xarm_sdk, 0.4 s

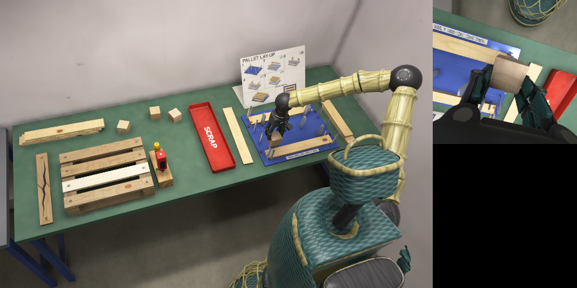R 670 -137 187, 0 0 -100, 1 100 0, 54. Base. Camera -227 582 1568, 53 -24 -81, -32 -94 7
arm.set_servo_cartesian([669.6, -136.7, 187.2, 179.9, -0.1, 179.7])
arm.set_gripper_position(411)
base.move(0.0, 0.0, 0.0)

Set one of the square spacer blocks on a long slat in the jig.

arm.set_servo_cartesian([669.2, -166.9, 186.3, 180.4, -0.2, 180.2])
arm.set_gripper_position(316)
